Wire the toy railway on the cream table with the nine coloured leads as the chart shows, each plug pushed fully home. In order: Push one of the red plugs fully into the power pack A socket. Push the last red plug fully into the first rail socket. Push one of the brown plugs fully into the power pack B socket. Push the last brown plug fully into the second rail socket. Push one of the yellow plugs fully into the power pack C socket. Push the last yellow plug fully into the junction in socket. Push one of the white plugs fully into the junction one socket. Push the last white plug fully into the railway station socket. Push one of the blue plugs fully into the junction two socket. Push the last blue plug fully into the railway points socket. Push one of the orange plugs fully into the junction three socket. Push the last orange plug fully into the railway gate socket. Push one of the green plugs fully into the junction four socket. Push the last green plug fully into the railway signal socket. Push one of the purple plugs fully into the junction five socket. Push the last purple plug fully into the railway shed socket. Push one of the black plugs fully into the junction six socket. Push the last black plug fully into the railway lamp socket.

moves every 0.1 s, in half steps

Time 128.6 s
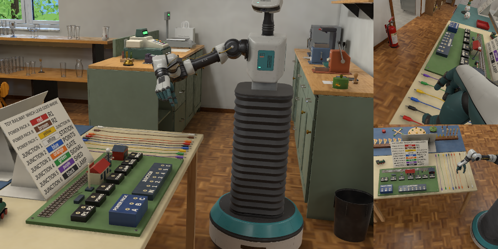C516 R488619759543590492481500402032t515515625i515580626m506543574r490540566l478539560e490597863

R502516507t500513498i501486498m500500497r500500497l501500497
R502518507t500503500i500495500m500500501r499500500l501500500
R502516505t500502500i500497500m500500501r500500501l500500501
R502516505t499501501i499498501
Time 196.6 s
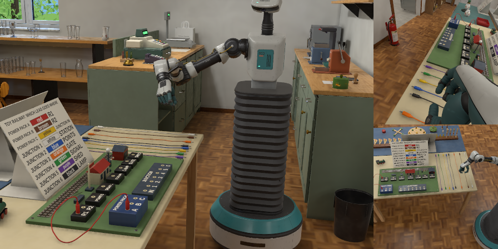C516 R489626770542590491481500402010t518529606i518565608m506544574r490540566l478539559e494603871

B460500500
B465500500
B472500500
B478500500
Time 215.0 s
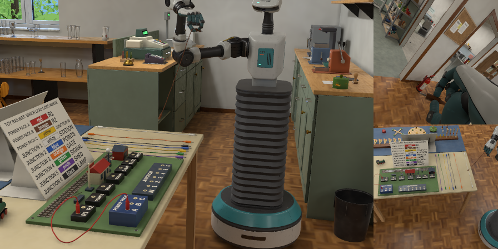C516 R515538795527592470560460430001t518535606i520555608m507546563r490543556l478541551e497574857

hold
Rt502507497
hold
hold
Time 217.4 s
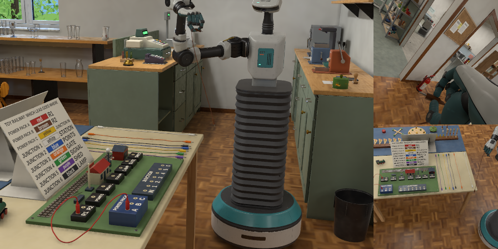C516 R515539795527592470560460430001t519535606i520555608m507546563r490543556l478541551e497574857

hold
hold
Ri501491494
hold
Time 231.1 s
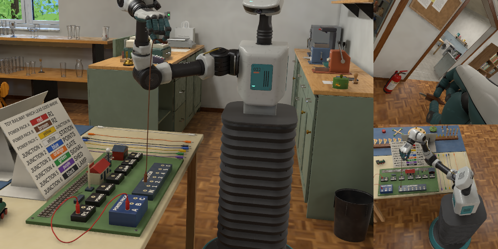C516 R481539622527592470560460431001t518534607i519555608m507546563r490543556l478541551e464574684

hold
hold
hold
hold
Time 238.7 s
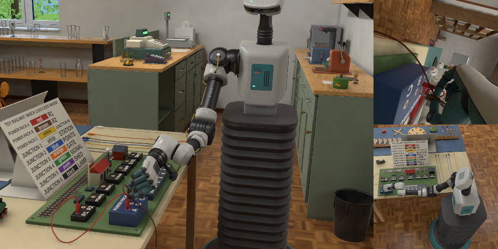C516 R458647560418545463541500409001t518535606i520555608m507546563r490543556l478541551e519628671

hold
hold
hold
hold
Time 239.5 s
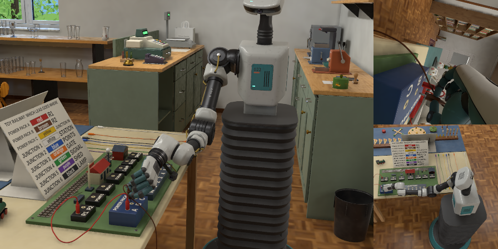C516 R458647560418545463541500409001t518535606i520555608m507546563r490543556l478541551e519628671

hold
hold
hold
hold
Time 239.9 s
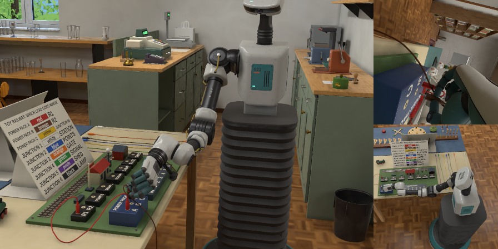C516 R458647560418545463541500409001t518535606i520555608m507546563r490543556l478541551e519628671

hold
hold
hold
hold
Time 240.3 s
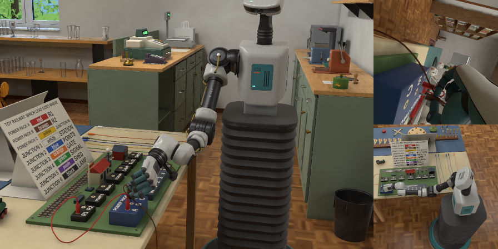C516 R458647560418545463541500409001t518535607i520555608m507546563r490543556l478541551e519628671

Rt500508496i500492496
hold
hold
hold
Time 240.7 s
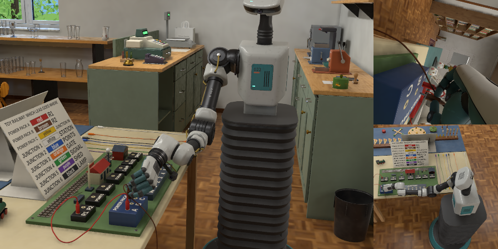C516 R458647560418545463541500409001t518535606i519556608m507546563r490543556l478541551e519628671

hold
hold
hold
R503496503
R504498506
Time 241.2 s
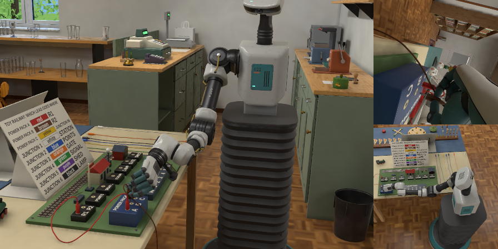C516 R458647560418545463541500409001t518535606i519556608m507546563r490543556l478541551e519628671

R504502506
R503504503
R502504501
R502502501
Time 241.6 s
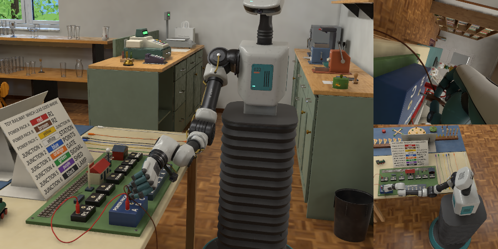C516 R458648561418545463541500409001t518535606i519556608m507546563r490543556l478541551e519628672

R502500501
hold
hold
hold
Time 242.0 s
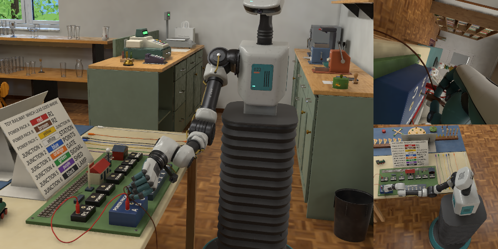C516 R458649561418545463541500409001t518535606i519556608m507546563r490543556l478541551e519628672

R505498504
R506500507
R508502507
R509502505
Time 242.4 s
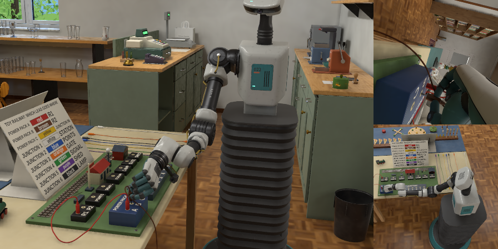C516 R459649561418545463541500409001t518535606i519556608m507546563r490543556l478541551e519629672

R507504505t501509496i502491495
R503504503t501511495i502489494
R501508503t502513493i503488492
R501510503t502514492i503486491
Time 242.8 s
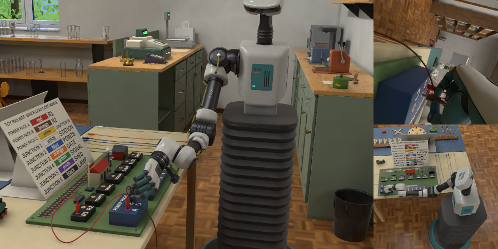C516 R460650562418545463541500409001t517535606i518556608m507546563r490543556l478541551e520629673

Rt502516491i503484490
R503504503t503517490i504483489
hold
hold
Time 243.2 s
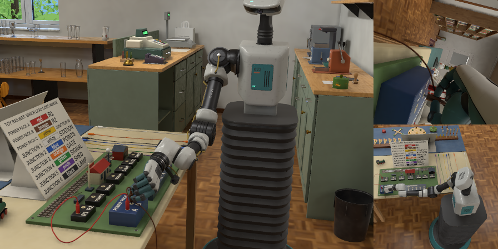C516 R460650562418545463541500409000t517535606i518556609m507546563r490543556l478541551e520629673

R503508503i504483488
R502510505
R502514505503500499500
R502518505
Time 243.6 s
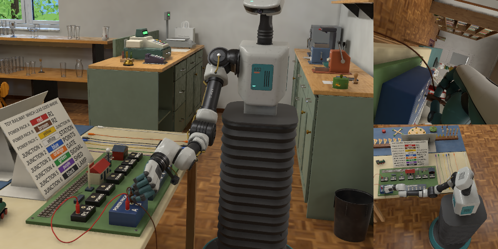C516 R460651562418544463541499409000t517536606i518556609m507546563r490543556l478541551e520629673

R502520505
R502522505
R502524507
R502526507
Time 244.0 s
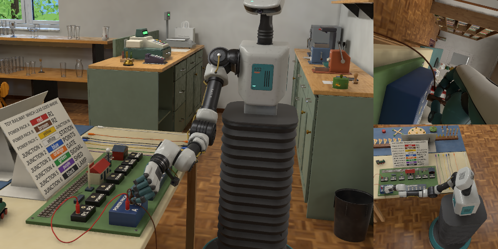C516 R460652562418545463541500409000t516536606i518556609m507546563r490543556l478541551e520629673

hold
hold
R501504503
R502494501505500498500t503512494i503489492m500499503r500499502l500499501
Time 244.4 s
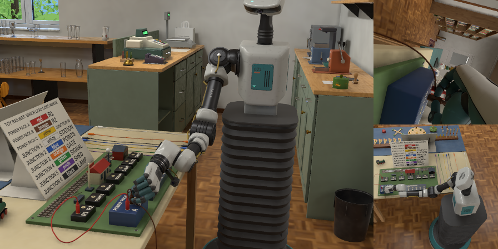C516 R460652562418544463541499409000t516536606i518556609m507546563r490543556l478541551e520629673

R500490500t502502498i501500497m500499506r500499504l501499503
Rt501494500i499508499m500499509r500496507l501498507
R502492501t500493500i499510500m500499504r500498507l501499504
R506492502t500492502i499509501m500500502r500499505
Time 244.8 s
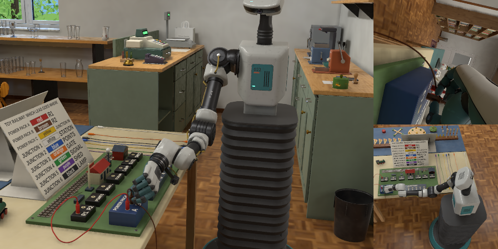C516 R459652562419546464541501409007t518531606i518563607m507544571r490540563l479539557e520629673

R522486509t499496501m500500502r500501503l500500502
R540476518t500499500m500500504r500500502l500499502
R552460522i499500500l500500502
R551448524t500501500i500499500l500500502
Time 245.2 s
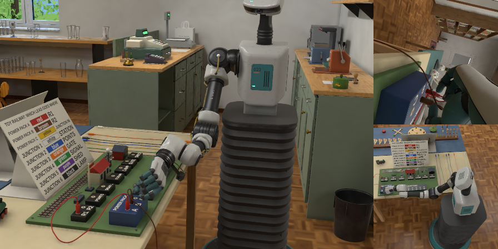C516 R465649564419546464541501409013t517528606i518567608m507544573r490540566l479539558e524632675

R540426520i500498500
R527406515
R514390514502502494500
R508390518507502488500
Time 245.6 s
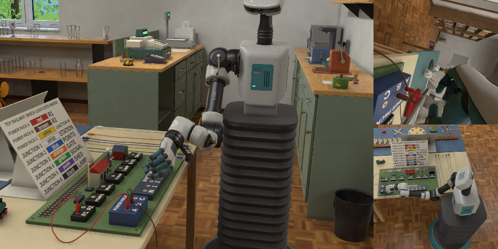C516 R472634567419546464541501409011t517528607i517566608m507544574r490540566l478539560e527632675

R496422526511500476500
R488460532516498470500
R480486535518498464500
R478494534519500462500
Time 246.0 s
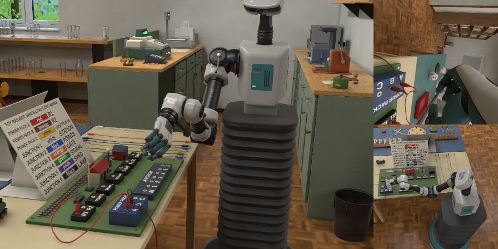C516 R470622574431565469542502409011t517528607i517565608m507544574r490540566l478539560e519628671

R479498533517500462500
R481500531516500463500
R481500531516500463500
R480500531518500464500
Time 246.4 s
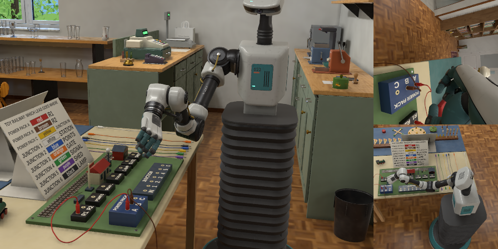C516 R466623580450584478542501409011t517528607i517565608m507544574r490540566l478539560e506623672

R478498530519500462500
R478498530517500462500
R480500531517498462500
R480502531516498463500
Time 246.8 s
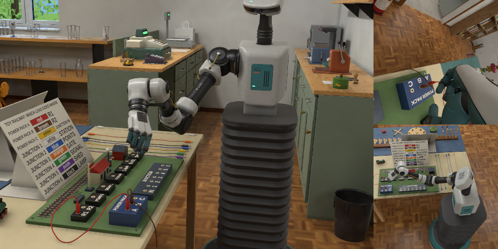C516 R462624587474596489543502410011t517528607i517565608m507544574r490540566l478539560e493616673

R480502531516500463500
R480502531516500463500
R480502531516500463500
R477502532519500462500
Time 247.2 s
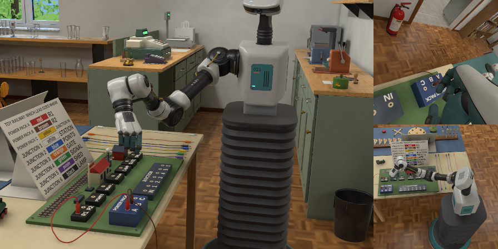C516 R459626593500600501544501410011t517528607i517565608m507544574r490540566l478539560e484608675

R479504533518498464500
R479504533516498463500
R480504531516500465500
R480504529514500469500
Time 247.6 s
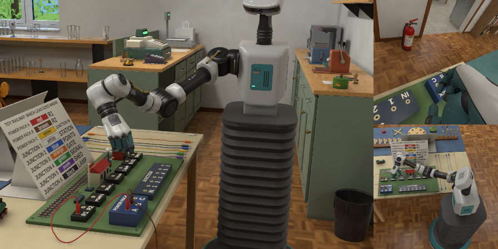C516 R455627600525596513545501411011t517528607i517565608m507544574r490540566l478539560e480598673

R484502524512500475500
R492500521509500482500
R499498513
hold
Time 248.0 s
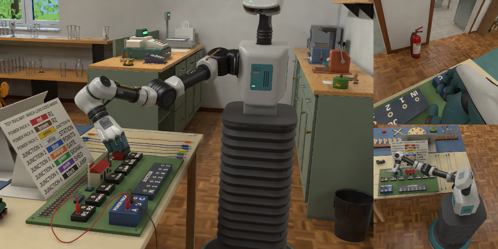C516 R452628603538590519545500411011t517528607i517565608m507544574r490540566l478539560e478590669

R505496504500500500500
hold
hold
hold
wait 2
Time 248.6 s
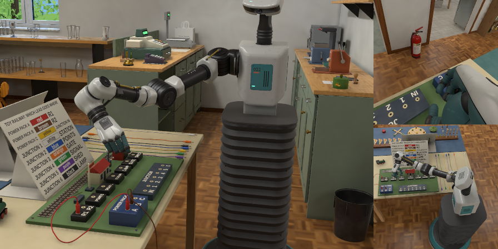C516 R452628603539590519545500411011t517528607i517565608m507544574r490540566l478539560e478589669

R507496505
hold
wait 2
Rt500499501i500501502m500500501
Rt501493509i499509511m499500512r500499505
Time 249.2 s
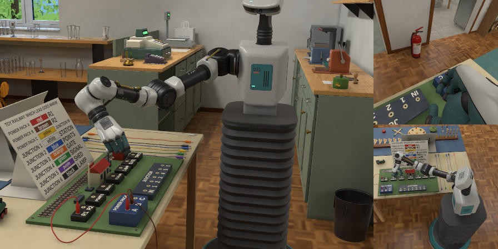C516 R453628604538590520545500411012t517528607i517566608m507544574r490540566l478539560e478590670

Rt500482516i500524517m498509532r499502526l501497513
Rt499469515i501531513m498538546r497528550l499509538
Rt498470508i504526505m498559536r496556548l494542546
Rt499478501i504513500m499551517r498556527l491562528
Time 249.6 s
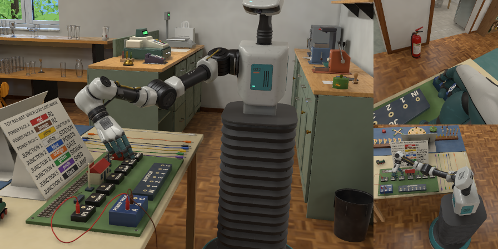C516 R453628604538590520545500411075t517498625i518599626m504578623r487565617l477549600e478590670

Rt498490498i503507498r500536505l495550505
Rt499496499m500509499r501518498l499525494
Rr500510499l501509496
hold
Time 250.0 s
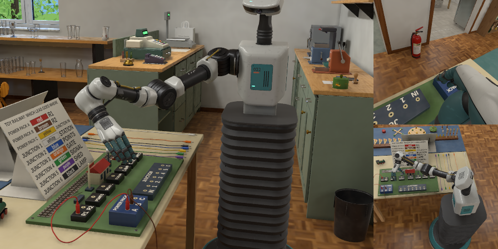C516 R453628604539590520545500411096t515488623i521602625m504606625r487605622l472601604e478590670

Rr500502500 B504502502
Rl500501500 B511506506
B521511510
Rl500502499 B529516515
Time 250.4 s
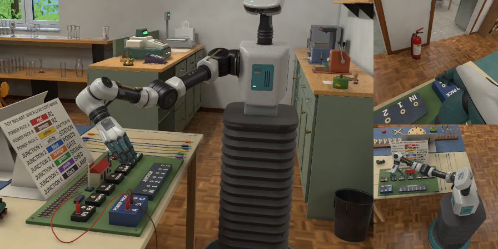C516 R456628598538590520546500411096t515488623i521602625m504606625r487607622l472603603e481590663

B537520519
B542523522
B544524522
B545525523
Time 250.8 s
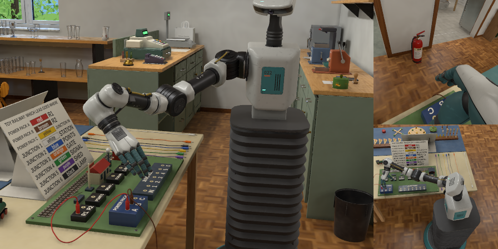C516 R467628576537590522551500414096t515488623i521602625m504606625r487607622l472605602e490590640

B543524522
B540522520
B534519517
B526514513
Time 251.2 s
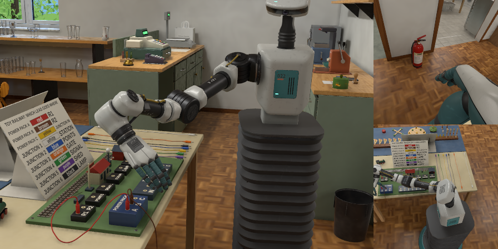C516 R484628548536590524556500417096t515488623i521602625m504606625r487607622l472605602e500590618

B516508509
hold
hold
hold
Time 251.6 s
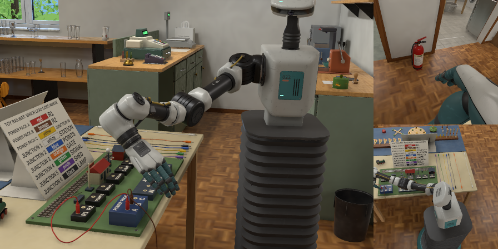C516 R487628543535590525557500418096t515488623i521602625m504606625r487607622l472605602e503591612

hold
hold
hold
hold
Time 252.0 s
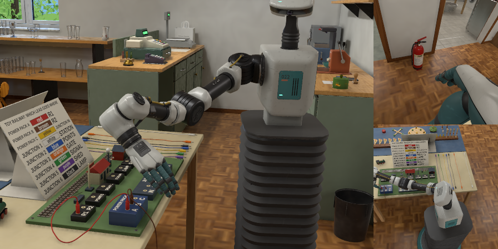C516 R488628543535590525557500418096t515488623i521602625m504606625r487607622l472605602e503590612

hold
R504496506499500502500
R508504507497502507500
R513514511492504516500
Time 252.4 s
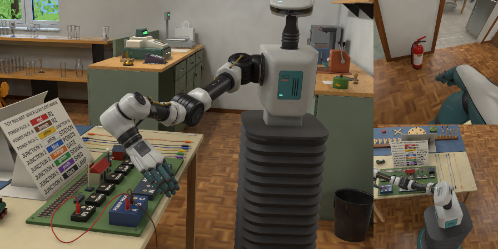C516 R487628543535591525557500418096t515488623i521602625m504606625r487607622l472605602e503593613

R515526517489504524500
R518530520485504528500
R522534521483506532500
R524536522483506534500
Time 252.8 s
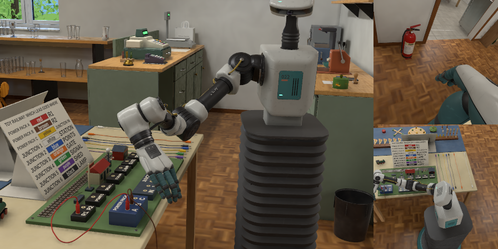C516 R490636546516598514554504416096t515488623i521602625m504606625r487607622l472605602e500609627

R522538521483506534500
R523540519483506534500
R523540519483506534500
R523540519482506536500i500504499
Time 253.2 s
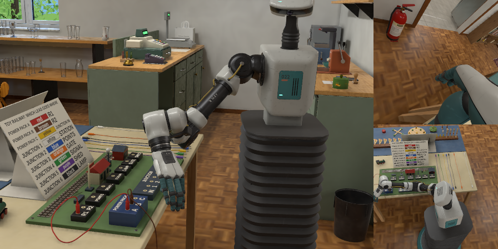C516 R493644549492600502549506413096t515488623i521602625m504606625r487607622l472605602e501621641

R522540521484506537500
R523542519484506537500i500502499m500499500r500498500l500499501
R521546519482506536500t500501500
R521550519482506536500t500504501i500497501m500496500r500496500l500497502
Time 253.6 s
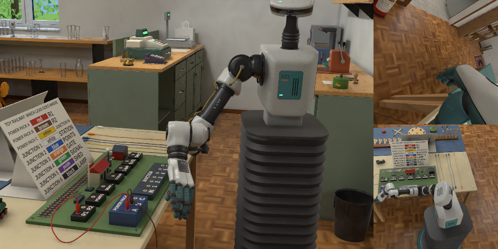C516 R496653552467594491543506410096t515488623i521604624m504605625r487605622l472604603e511632651

R521556519484506537500t500507502i500495502m500495501
R520560516484506537500t500506501i500494501m500495500r500497500
R518562515484506535500t500507502i500496501m500499501r500496500l500497502
R515558512486504531500t500502500i500499500m500497500r500498500
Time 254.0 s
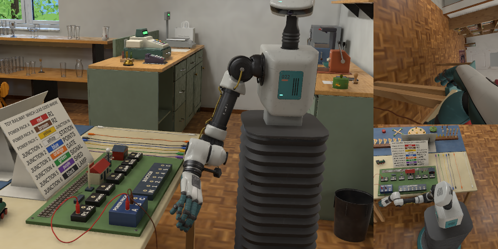C516 R499665555445582482538505407088t515496625i521598626m504600625r487601622l472601604e528643660

R513556511487504527500t500502499i500498499m500495500r500496500l500497502
R510552508489504524500t500505499i500493499m500492500r500496500l500494503
R510548506490504520500t500504501i500498500m500499500r500494500l500496502
R509546505490502520500t499502500i500498500m500497500r500498500l500497501
